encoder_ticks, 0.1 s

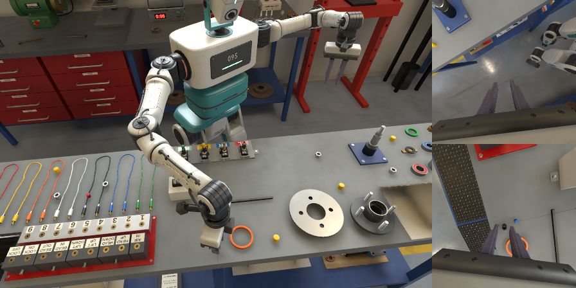R joints 87 44 -83 52 85 -93 -29, 586 -420 39, 0 0 -100, -60 80 0, 30. L joints 94 81 -73 115 -81 108 -18, 360 400 142, 0 0 -100, -79 -61 0, 34. Torso joints 350. Base. Camera 839 -594 797, -55 40 -73, 61 79 -3
3038,2549,1106,2643,3017,993,1722,30,3115,2975,1212,3352,1128,3277,1847,34,350,0,0,2048

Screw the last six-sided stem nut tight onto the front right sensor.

3019,2552,1108,2649,3014,1009,1725,30,3115,2975,1212,3352,1128,3277,1846,34,350,0,0,2048
